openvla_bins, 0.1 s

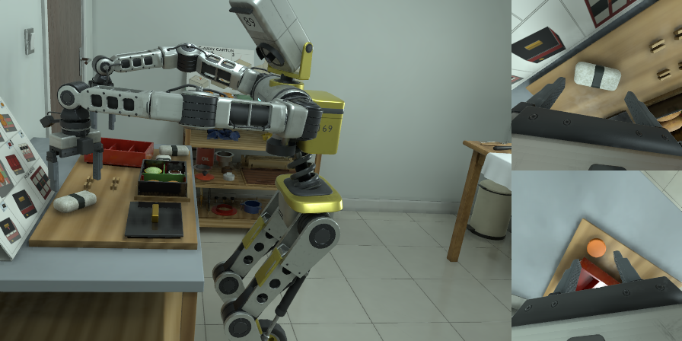R -519 -146 1671, -10 94 32, 59 -20 78, 60. L -438 23 1202, -10 94 32, 57 -21 80, 110. Base. Camera 537, 10 -94 -32

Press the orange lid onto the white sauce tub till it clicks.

128 128 128 128 128 128 140 128 128 128 128 128 128 254 128 128 128
